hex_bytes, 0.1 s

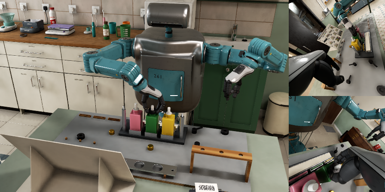R 32 680 1161, -4 100 -1, 99 4 17, 29, tips 15 26 124, 23 70 125, 6 71 125. L 358 579 1103, 0 100 0, 86 0 52, 11, tips 15 -28 124, 15 -65 126, 6 -43 74. Base. Camera 834, 0 46 89, 100 0 0

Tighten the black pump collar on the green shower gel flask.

800800800803811A6EDC08008008008008008008017E77F6800800800800800800E45800800800800800800800800800800800800
